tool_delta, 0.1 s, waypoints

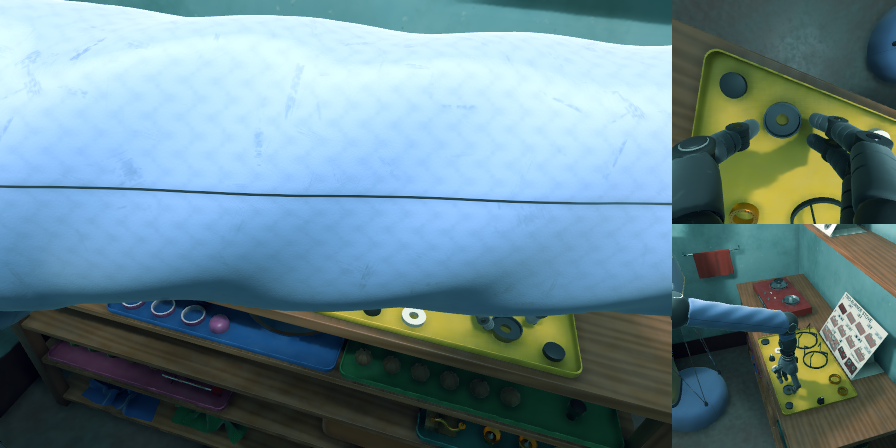R 345 621 549, -1 100 0, -100 -1 -2, 63, tips 0 -44 176, 15 42 178, -15 42 178. Base. Camera 677, 3 61 79, 100 -5 0

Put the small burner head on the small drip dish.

R504495516500500500499t500500500i500499500m500500500 B500500500
